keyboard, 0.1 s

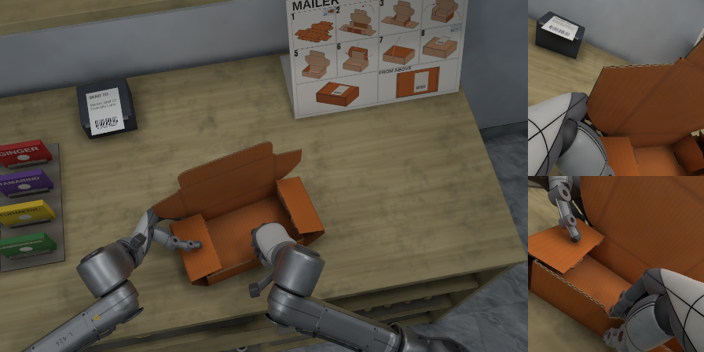R -3 1256 366, -3 100 -7, -38 5 92, 1, tips 17 42 134, 25 59 136, 6 60 135, -11 59 130. L -160 1222 426, 85 52 12, 30 -29 -91, 72, tips 11 -7 133, 25 -95 135, 6 -94 135, -12 -95 131. Base. Camera 1298, 0 91 41, 100 0 0

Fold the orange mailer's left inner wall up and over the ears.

R> r4 z2 thumb -1 -3 0 index 0 3 0 middle 0 3 0 ring 0 2 0 L> z4
